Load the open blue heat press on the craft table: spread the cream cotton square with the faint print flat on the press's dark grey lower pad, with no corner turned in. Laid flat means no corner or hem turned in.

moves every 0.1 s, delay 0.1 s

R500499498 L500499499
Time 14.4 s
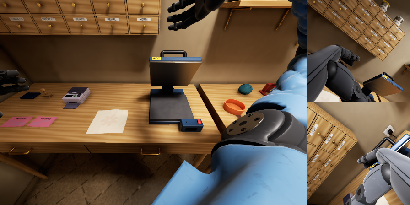C540 R508498344408518535539538584096t517487622i529606624m506607625r482607621e606520320 L419536298590515541538518409096t517513622i529394624m506393625r482393621e396592205

R499505499499499499500t500506502i499494501m500494500r501494500
R497514500497496497500t500511502i499489501m500488500r501488500
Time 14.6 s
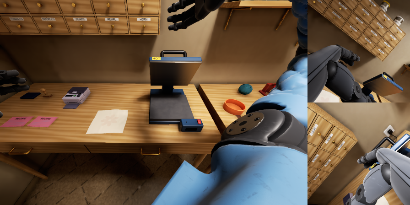C540 R508499343408518534539538584096t517487622i529606624m506607625r482607621e606520320 L419536298590515541538518409096t517513622i529394624m506393625r482393621e396592205

R495524501496493496500t500512501i499489501m500488500r501488500
R494533501494492495500t500512500i499488500m500488500r501489500
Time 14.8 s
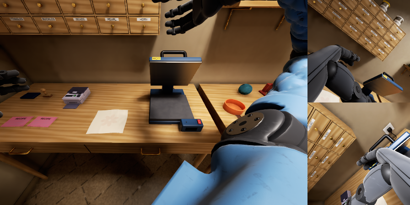C540 R507503344407522530537539584086t517495624i528597625m506598625r483598621e605522322 L419536298590515541538518409096t517513622i529394624m506393625r482393621e396592205

R492540502493491493500t500510500i499488500m500488500r501488500
R490545502492489492500t500511500i499489500m500488500r501488500 L501498498
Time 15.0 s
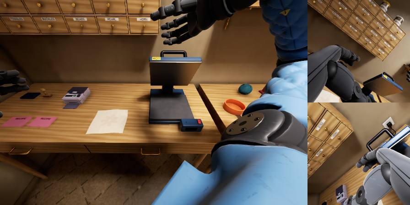C540 R505512344406527523533542585072t517502624i528590625m506592625r483591621e604529326 L419536298590515541538518409096t517513622i529394624m506393625r482393621e396592205

R489549502491488492500t500513500i499489500m500488500r501488500
R489550502490488492500t500511500i499494500m500490500r501490500
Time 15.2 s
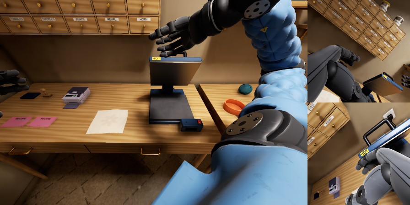C540 R503523345407534512528546584058t517509624i527583625m506584625r484583621e601538330 L419536298590515541538518409096t517513622i529394624m506393625r482393621e396592205

R488550502490488492500t500503500i500495500m500495500r500495500
R486550502490488492500t500502500i500496500m500497500r500497500
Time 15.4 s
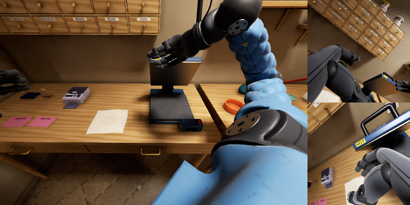C540 R500535345408540500523551583046t517516624i526578625m506577625r485577621e597550334 L419536298590515541538518409096t517513622i529394624m506393625r482393621e396592205

R485549501490488492500t500498500i500499500m500499500
R484549501490488492500t500507499i500496499m500497499e498514497
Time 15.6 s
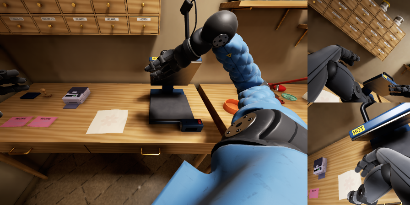C540 R497546345411545488518556581044t517516624i526576625m506576625r485576621e594559335 L420536298590515541538518409096t517513622i529394624m506393625r482393621e396592205

R483541500491491493500t500502500i500499500m500499500e506491498
R483528499493494493500t500506499i500496499m500498499e504475504
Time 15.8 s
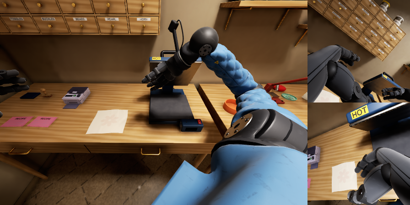C540 R493558345416549477514562577040t517518624i526575624m506575624r485576621e594563334 L420536298590515541538518409096t517513622i529394624m506393625r482393621e396592205

R485521498495497494500t500499500i500501500m500501500e492486509
R486519499495498494500e481506512
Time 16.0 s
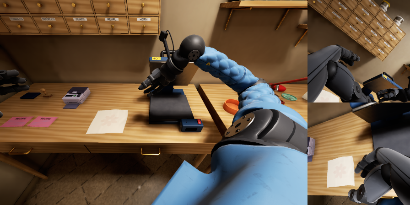C540 R489564345419552471514565575037t517520623i526573624m506574624r485575621e594559335 L420536298590515541538518409096t517513622i529394624m506393625r482393621e396592205

R482513500496499494500m500501501e466519517
R478504500499502493500t500499500
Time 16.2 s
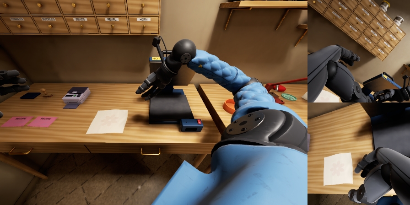C540 R486568345422554467516567572040t517519623i526575624m506575624r485575621e591560337 L419537298590515541538518409096t517513622i529394624m506393625r482393621e396592205

R476500499501504492500
R475499499501504492500
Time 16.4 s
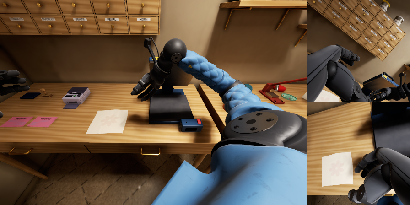C540 R481569345425558469521566572041t517518623i526575624m506575625r485575621e581564342 L420537298590515541538518409096t517513622i529394624m506393625r482393621e396592205

R469506503502504489500e445500516
R462516509503503485500e442489514
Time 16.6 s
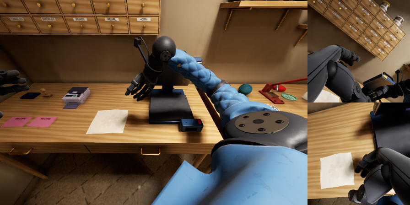C540 R475570346428564471528564572041t517518623i526575624m506575625r485575621e569566346 L420536298590515541538518409096t517513622i529394624m506393625r482393621e396592205

R460524514504502482500e448482511
R464529517505500482500e455479507
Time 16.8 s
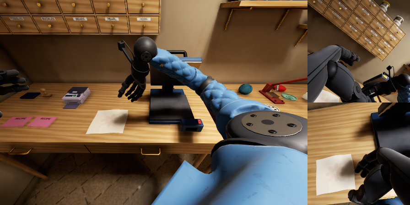C540 R466575348437573474537558572041t517518623i526575624m506575625r485575621e557564349 L420536298590515541538518409096t517513622i529394624m506393625r482393621e396592205

R471531520505499483500e461479504
R477530522505499483500e464478501
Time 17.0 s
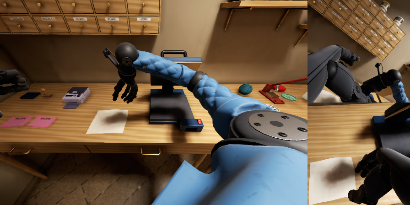C540 R459582353448582477545549575041t517518623i526575624m506575625r485575621e547559350 L420536298590515541538518409096t517513622i529394624m506393625r482393621e397592205

R484528523506499483500e467479499
R490527523508499483500e469482497
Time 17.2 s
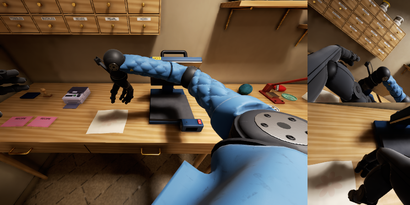C540 R455589358460589480550540577041t517518623i526575624m506575625r485575621e539554351 L420536298590515541538518409096t517513622i529394624m506393625r482393621e396592205

R495527521508499484500e471491495
R499526518508499484500
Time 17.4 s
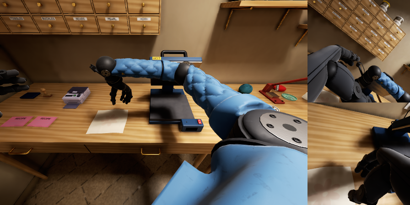C540 R453595363473595485554528579041t517518623i526575624m506575625r485575621e532550350 L420536298590515541538518409096t517513622i529394624m506393625r482393621e397592205

R501526513508499485500
R501526507508499487500e476501493
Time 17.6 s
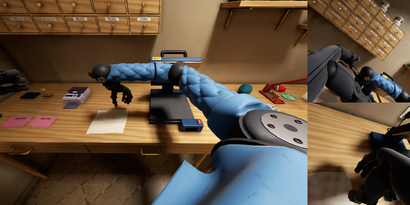C540 R453602368485598491556516581041t517518623i526575624m506575625r485575621e526549349 L420536298590515541538518409096t517513622i529394624m506393625r482393621e396592205

R501523503507499490500e480500493
R500517501505499493500
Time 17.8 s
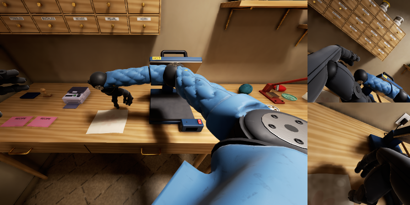C540 R454607369495600496557506582041t517518623i526575624m506575625r485575621e521549347 L420536298590515541538518409096t517513622i529394624m506393625r482393621e397592205

R501510499503500496500
hold
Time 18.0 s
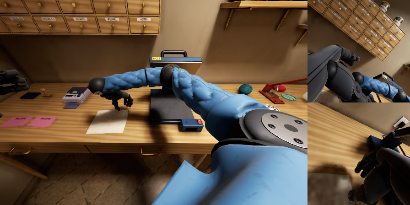C540 R454611370499600499556501583041t517518623i526575624m506575625r485575621e518550346 L420536298590515541538518409096t517513622i529394624m506393625r482393621e397592205

hold
R501499499500500500500
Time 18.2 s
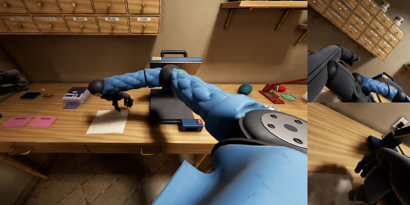C540 R454612370500600500557500582041t517518623i526575624m506575625r485575621e517551346 L420536298590515541538518409096t517513622i529394624m506393625r482393621e397592205

R500499499
R496503498
R491509496
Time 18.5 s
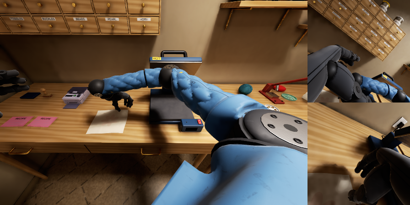C540 R454612370500600500557500582041t517518623i526575624m506575625r485575621e517551346 L420536298590515541538518409096t517513622i529394624m506393625r482393621e397592205

R488513495
R488515496
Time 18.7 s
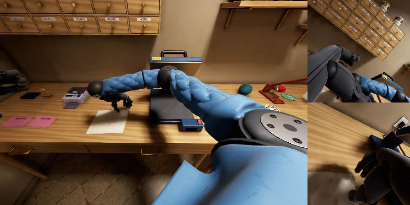C540 R452614369500600500557500582041t517518623i526575624m506575625r485575621e515552345 L420536298590515541538518409096t517513622i529394624m506393625r482393621e397592205

R492514497
R497512498
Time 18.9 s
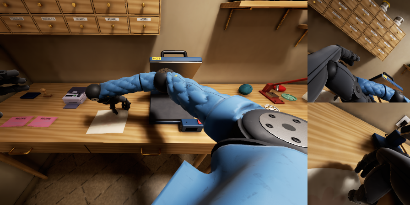C540 R449618368500600500557500582041t517518623i526575624m506575625r485575621e512554343 L420536298590515541538518409096t517513622i529394624m506393625r482393621e397592205

R499506499
hold
